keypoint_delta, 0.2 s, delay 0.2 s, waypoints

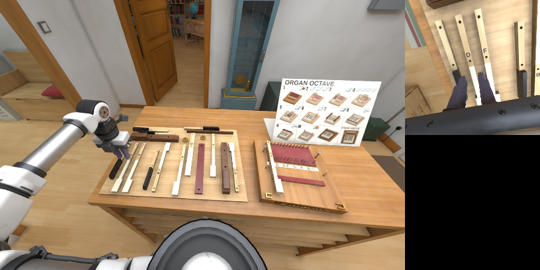R -324 489 362, 1 100 0, 100 -1 -6, 22. Base. Camera 1459, 0 71 70, 100 0 0

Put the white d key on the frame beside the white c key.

R501507499498500502498500501
